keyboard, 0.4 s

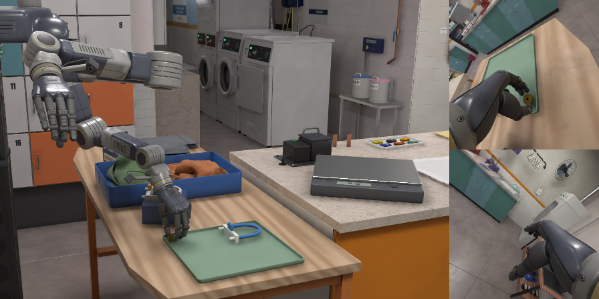R -316 274 1108, 11 94 -32, 41 -34 -85, 96, tips 15 -12 123, 21 106 124, 4 106 125, -13 107 122, -28 104 102. L -147 671 1565, 0 100 1, -73 -1 69, 28, tips 15 -26 124, 24 -68 126, 6 -69 125, -10 -40 67, -22 -39 60. Base. Camera 699, 0 26 97, 100 -1 0

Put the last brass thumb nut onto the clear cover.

L> f4
